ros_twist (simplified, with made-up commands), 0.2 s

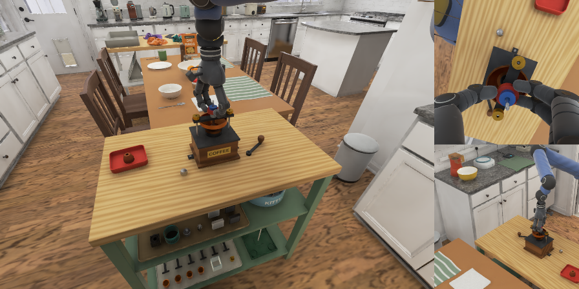R 757 -14 187, -1 0 -100, 84 53 -1, 30, tips 0 -28 159, 15 20 160, -15 29 161. Base. Head -3 38. Camera 142 -5 526, 79 -3 -62, -4 -100 0

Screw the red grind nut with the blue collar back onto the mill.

twist: {linear: {x: 0.008, y: 0.000, z: -0.003}, angular: {x: -0.02, y: 0.00, z: -1.46}}
gripper: {position: 0.015}
thumb: {thumb_x: 0.000, thumb_y: 0.000, thumb_z: 0.000}
index: {index_x: 0.000, index_y: 0.000, index_z: 0.000}
middle: {middle_x: 0.000, middle_y: 0.000, middle_z: 0.000}
cmd_vel: {linear: {x: 0.000, y: 0.000}, angular: {z: 0.00}}
head: {pan: 0.00, tilt: 0.00}
